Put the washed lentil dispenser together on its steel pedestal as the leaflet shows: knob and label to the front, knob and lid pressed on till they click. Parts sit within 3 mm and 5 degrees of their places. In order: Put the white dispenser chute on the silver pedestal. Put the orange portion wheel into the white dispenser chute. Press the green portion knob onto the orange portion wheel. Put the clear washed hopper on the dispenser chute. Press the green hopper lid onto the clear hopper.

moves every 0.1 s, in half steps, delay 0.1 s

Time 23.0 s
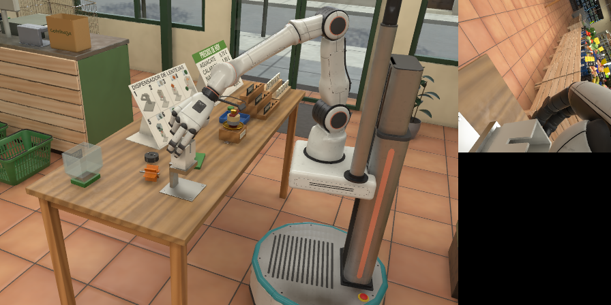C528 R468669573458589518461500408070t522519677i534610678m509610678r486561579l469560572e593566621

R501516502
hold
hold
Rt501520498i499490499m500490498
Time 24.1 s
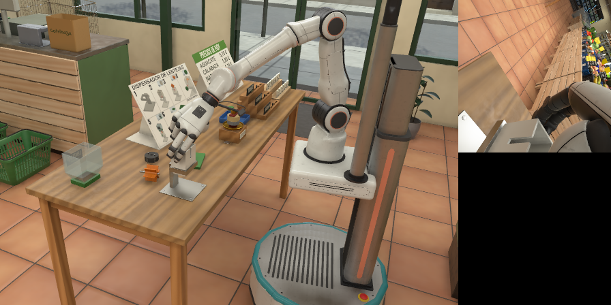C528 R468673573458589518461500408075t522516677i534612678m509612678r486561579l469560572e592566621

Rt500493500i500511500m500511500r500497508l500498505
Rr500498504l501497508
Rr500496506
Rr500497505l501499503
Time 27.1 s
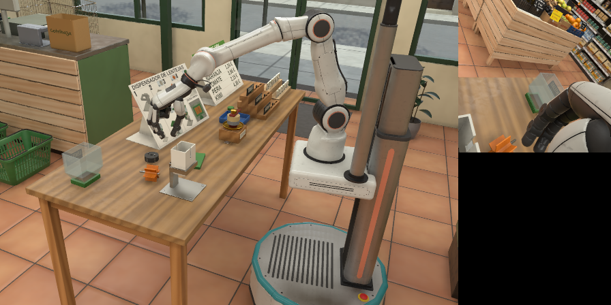C528 R453665594498600502404498474021t522544677i534587678m509587678r486557594l470555585e581569622

R483514520493532490500r500500501l500500501
R484514517493534490500
R485512514493534490500
R487512514493534490500
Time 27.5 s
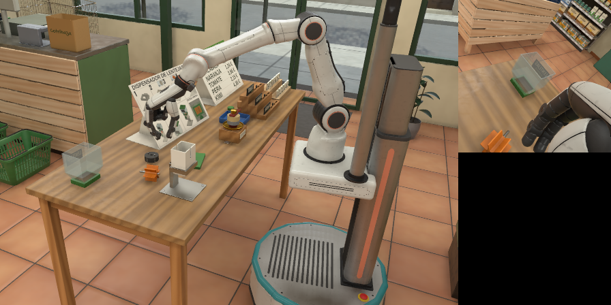C528 R448670598507600494400507503019t522547676i534587678m509587678r486557594l469556584e575571621

R488514513495534489500
R490514512495534489500
R491514509493534490500
R493512508493536490500
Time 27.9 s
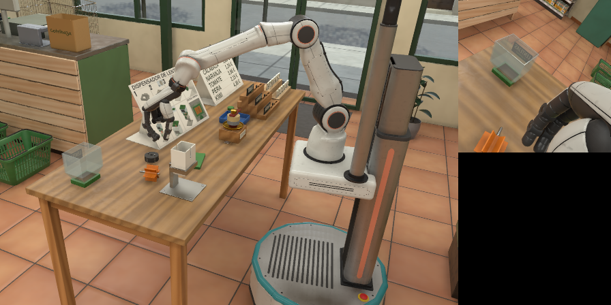C528 R445673600512598486405516528019t522546676i534587678m509587678r486557594l469556584e569574620

R494512505495536489500
R494512505495534491500
R496512505494534492500
R496512502493536490500
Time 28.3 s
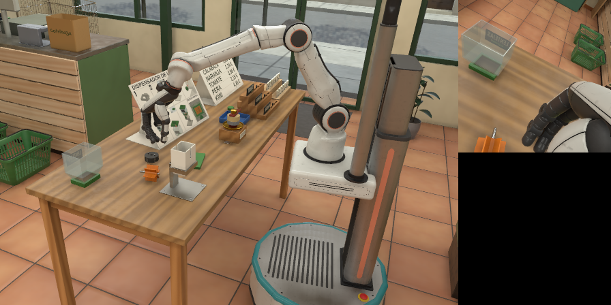C528 R443675601514596478416524549019t522546676i534587678m509587678r486557594l469556584e563578619

R496512502493534490500
R498512501494534492500
R501510502494536492500
R500510500494534492500
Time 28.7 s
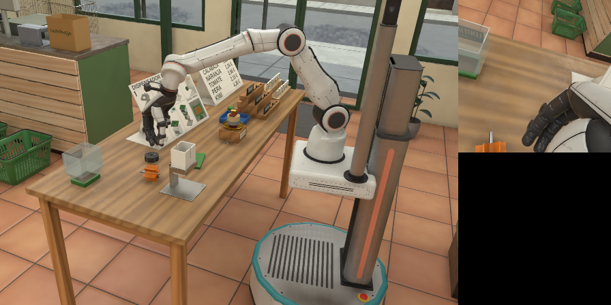C528 R442679601513594468437533570019t522546676i534587678m509587678r486557594l469556584e558581618

R500510500494534492500
R500512500494534492500
R502512499494536492500
R502510499494536492500
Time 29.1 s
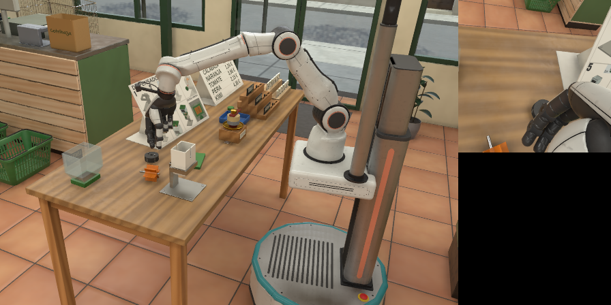C528 R442681600509591460460540583019t522546676i534587678m509587678r486557594l469556584e554584617

R504510500494534492500
R504510500492536493500
R504512500493536495500
R504510500493534495500
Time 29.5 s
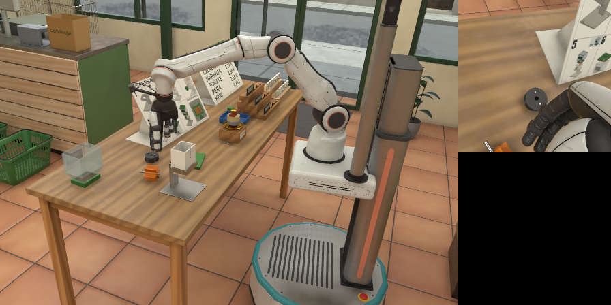C528 R441684600501589454486545588019t522546676i534587678m509587678r486557594l469556584e550587617

R504508500495530494500
R503508501495526496500
R503506501496520497500
R505504502496516497500
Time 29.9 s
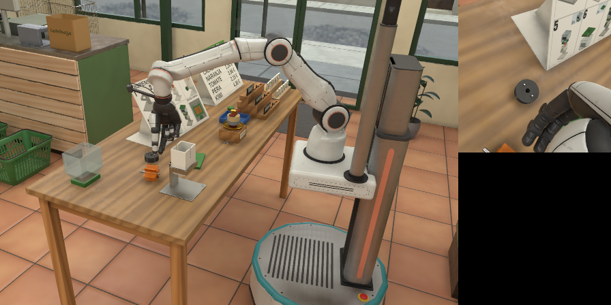C528 R441686599493587452509549587019t522546676i534587678m509587678r486557594l469556584e548590617

hold
hold
R501498502500500500500
hold
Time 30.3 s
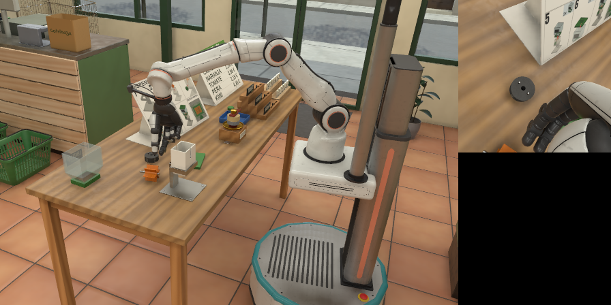C528 R441687599491587451516550585019t522546676i534587678m509587678r486557594l469556584e547590617

R500500500
R493506495
R486516489498502501500
R488528486
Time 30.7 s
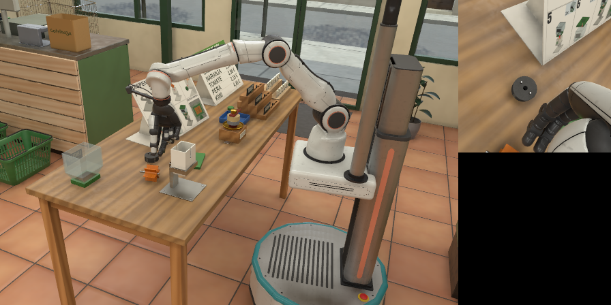C528 R440688599491587451516550585019t522546676i534587678m509587678r486557594l469556584e546591616

R494534483
R498532483500500500500
R500526487
R499522489
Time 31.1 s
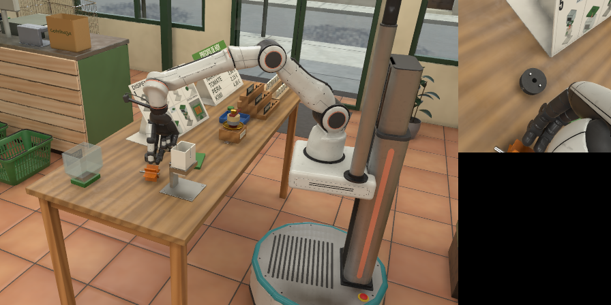C528 R438696595491587451517550585019t522546676i534587678m509587678r486557594l469556584e543595615

R499514494
R501506497
hold
hold
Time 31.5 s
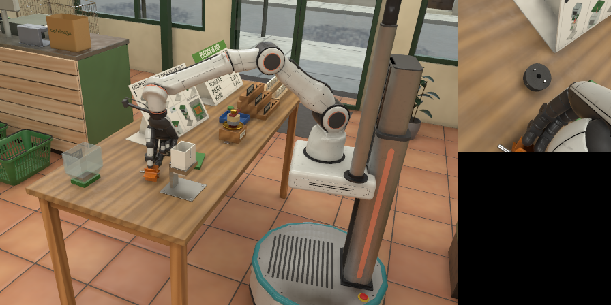C528 R438699593490587451517550585019t522546676i534587678m509587678r486557594l469556584e541597614

hold
Rt500505500i500496500m500495500
hold
Ri500495500m500495500
Rt499504500i500495500m500495500
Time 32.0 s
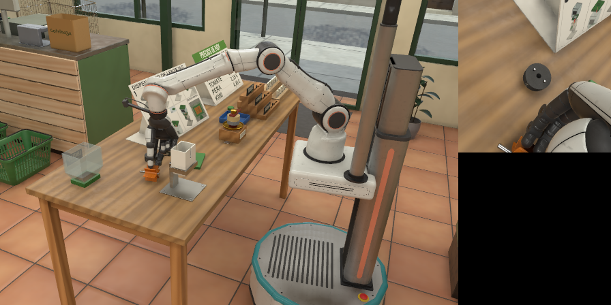C528 R438699593490587451517550585013t522550676i534584678m509584678r486557594l469556584e541597614

Rm500495500
Rt500504500i500495500m500495500
Rt500504500i500495500m500495500
Rt500504500i500495500m500495500
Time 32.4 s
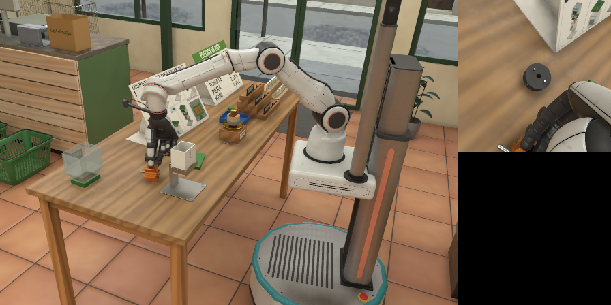C528 R438699593490587451517550585002t521554677i534578678m509578678r486557594l469556584e541597614

Rt500502499i500499499m500498499
Rt501510496i499497498m500496497r500500497l501500498
Rt502517494i498494497m499493496r500500496l501501496
Rt502518494i498492497m499492496r500500496
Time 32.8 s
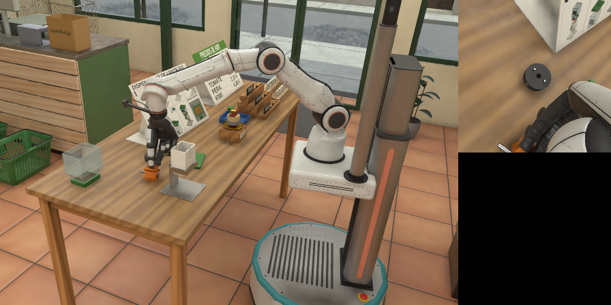C528 R438699593490587451517550585000t521556676i534577678m509576678r486557592l470556583e541597614

Ri498491497r500500496l501501496
R503490501m499491496r500500496l501501497
R503476501r500501496l501501497
R503460501r500501496l500501497
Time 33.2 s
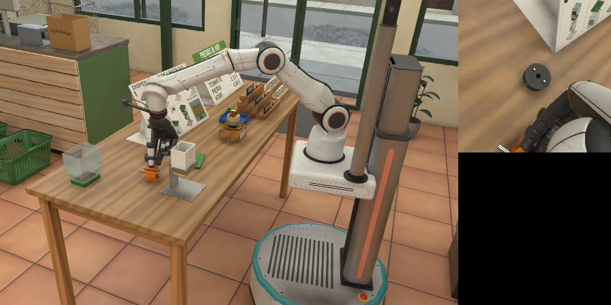C528 R438698593490587451517550585000t521557676i534576678m508576678r486557587l470557578e541597614

R503450501
R503446501r500501496l500501497
R501448502
R501460502r499501497l500501497
